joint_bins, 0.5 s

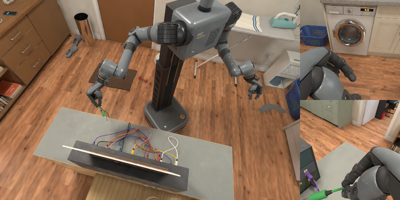R joints -60 11 52 132 29 -65 89, 75 -662 285, 47 -10 -88, -41 -91 -12, 0, tips 17 39 124, 24 53 126, 6 45 64, -14 42 57. L joints -13 25 -26 126 -19 -81 115, 482 239 208, 48 -30 -83, -35 -93 14, 12, tips 17 -27 123, 25 -66 125, 6 -44 75, -13 -40 67. Torso joints 837. Base. Camera 594 -684 1076, -43 31 -85, 52 85 5

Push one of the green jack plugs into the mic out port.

148 123 198 138 188 86 64 0 128 128 128 128 128 128 128 128 128 128 128 128 128 128 128 128 128 129 128 32 128 128 128 128 128 128 128 128 128 128 128 128 129 128 128 128
